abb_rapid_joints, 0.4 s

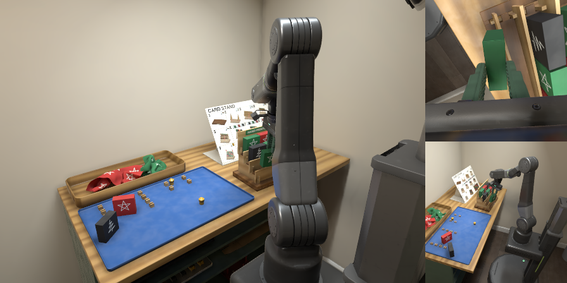R joints 34 23 90 2 60 -106, 407 -303 186, 12 -3 -99, 94 -32 12, 26. Torso joints 403. Base. Camera -268 495 618, 75 -56 -36, -60 -80 -2
MoveAbsJ [34.1,22.9,90.5,2.5,60.0,-106.2], vmax, fine, tool0;
g_MoveTo 26.4;
Set_torso [403.2];
Set_base [0.0,0.0,0.0];

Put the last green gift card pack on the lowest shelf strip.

MoveAbsJ [45.7,34.5,73.0,5.9,65.9,-129.8], vmax, fine, tool0;
g_MoveTo 0.0;
